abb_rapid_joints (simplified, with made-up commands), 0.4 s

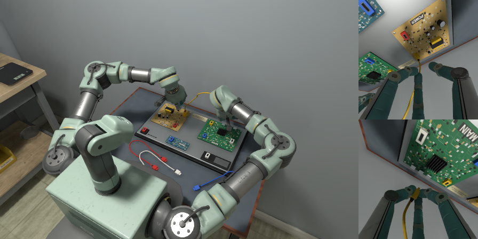R joints 101 30 -94 95 -141 97 127, 643 -149 974, 53 -6 -85, 1 100 -6, 5, tips 0 -14 149, 2 6 145, -9 5 147. L joints 107 24 -93 99 -131 103 133, 582 81 1004, 43 1 -90, 0 100 1, 18, tips 0 34 147, 8 -4 147, -7 -4 147. Torso joints 279. Base. Camera -172 -312 1744, 63 33 -71, 47 -88 1
T_ROB_R: MoveAbsJ [101.2,29.8,-93.9,94.7,-140.5,96.8,127.2], v10, fine, tool0;
T_ROB_R: g_MoveTo 4.6;
T_ROB_R: Set_thumb [0.0,-13.8,148.7];
T_ROB_R: Set_index [2.2,6.2,144.7];
T_ROB_R: Set_middle [-9.0,5.5,146.8];
T_ROB_L: MoveAbsJ [106.9,24.3,-92.9,98.8,-131.3,102.7,133.1], v10, fine, tool0;
T_ROB_L: g_MoveTo 17.8;
T_ROB_L: Set_thumb [0.0,33.7,146.8];
T_ROB_L: Set_index [7.7,-4.3,146.9];
T_ROB_L: Set_middle [-7.1,-4.0,147.1];
Set_torso [279.4];
Set_base [0.0,0.0,0.0];

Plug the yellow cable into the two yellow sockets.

T_ROB_R: MoveAbsJ [102.5,33.4,-93.5,95.3,-139.0,96.7,124.0], v80, fine, tool0;
T_ROB_R: g_MoveTo 24.1;
T_ROB_R: Set_thumb [0.0,23.8,121.0];
T_ROB_R: Set_index [1.4,-17.9,137.0];
T_ROB_R: Set_middle [8.2,-16.6,130.0];
T_ROB_L: MoveAbsJ [101.4,23.3,-95.2,101.0,-142.1,96.8,140.5], v150, fine, tool0;
T_ROB_L: g_MoveTo 17.0;
T_ROB_L: Set_thumb [0.0,33.5,146.8];
T_ROB_L: Set_index [7.2,-4.0,147.1];
T_ROB_L: Set_middle [-6.6,-3.7,147.3];
Set_base [-0.1,0.0,0.0];
